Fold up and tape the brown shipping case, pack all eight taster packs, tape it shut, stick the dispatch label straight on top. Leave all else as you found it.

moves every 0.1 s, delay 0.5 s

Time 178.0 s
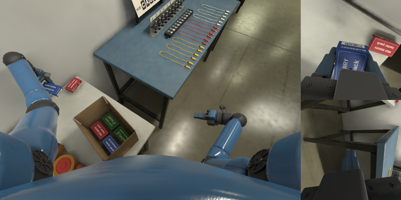C561 R572699330426557534448418524000e564649251 L353670359500600499530501595062e404616298 E500561

R500481500e500480500 L500480499e500480500
R500483499e500480500 L500482499e500480500
R500487499e501481501 L501487500e500481500
R500493500e501489501 L501493500e500489500
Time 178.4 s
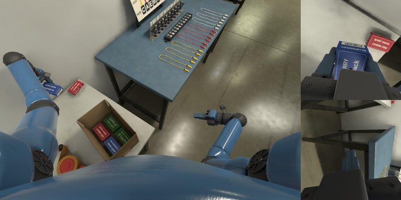C561 R572699330426557534448418524000e564649251 L353670360500600499530501595062e404616298 E500561

L500497500
hold
hold
hold
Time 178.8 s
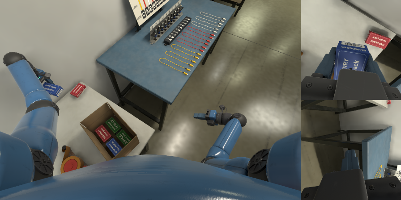C561 R572701330426557534448418524000e564650251 L353672360500600499530501595062e404616298 E500561

hold
R512491494509494493510 L500479499
R523482489517489485518 L500460500
R527479487519487483500 L501453500
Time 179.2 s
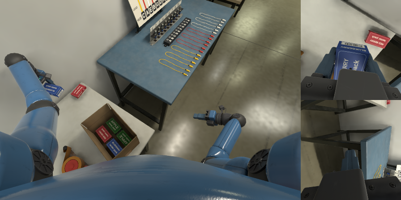C561 R572701330426557534448418524000e564649251 L353672359500600499530501595062e404616298 E500561

R527480487519486483527 L501457499
R527479488518485482500 L500473499
R527479488517485482520
R527480488517485482500
R527479488516485481509 L500499501
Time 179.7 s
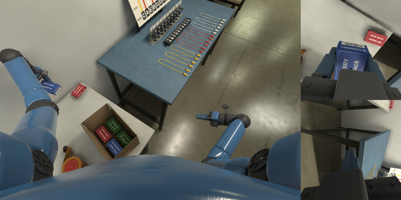C561 R579696326431562536435424504000e563649249 L353661359500600500530500595062e403614299 E500561

R527479488515485479500
R528479488516486478510
R529479488515487477500
R530478488514486476509
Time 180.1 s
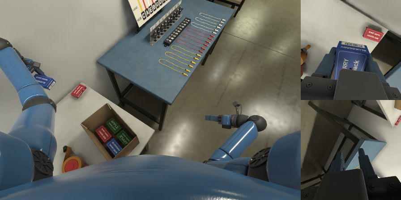C561 R591687321440569540420449469036e563649248 L353652359500600499530501595062e402613300 E500561

R530478488513486475500
R530478488511486474506
R530478488509485474500
R530478488508484474500
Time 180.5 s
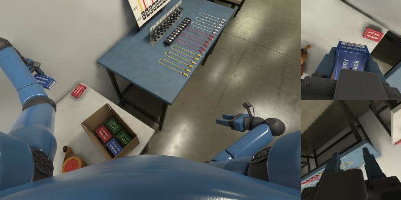C561 R603677315455576547419487443055e563649247 L353652360500600499530501595062e402613300 E500561

R530478487506484474500
R531477487504485473500
R531476487503484473500
R531476486501484473500
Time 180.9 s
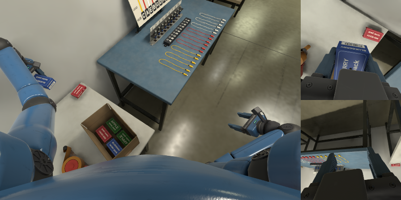C561 R617667310475581554437529428070e564649247 L353652360500600499530501595062e402613300 E500561

R530477486499484473500
R531476486497483473500
R531476485495483474500
R531476485494484474500
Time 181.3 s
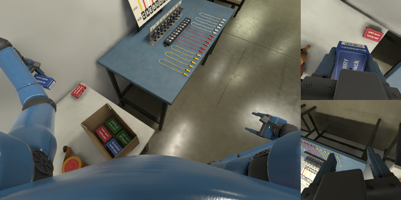C561 R630657304496582557474554420070e569649247 L353652360500600499530501595062e402613300 E500561

R531476485493484475500
R532475485491484475500
R532475485489484475500
R531475484487484476500
